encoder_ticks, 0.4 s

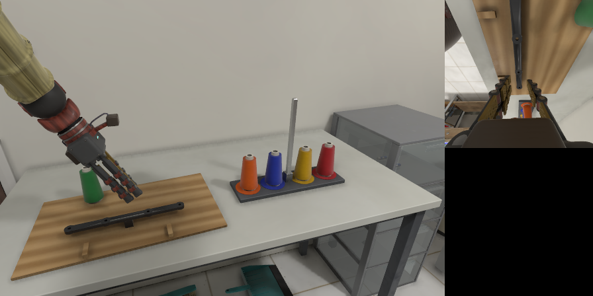R joints 0 -14 46 100 -36 53 -69, 470 -127 125, 2 -46 -89, 100 4 0, 38. Torso joints 102. Camera -155 -194 506, 87 -25 -43, -29 -96 -2
2047,1885,2571,3189,1644,2648,1265,38,102

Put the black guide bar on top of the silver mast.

1987,1890,2574,3197,1689,2648,1298,38,102
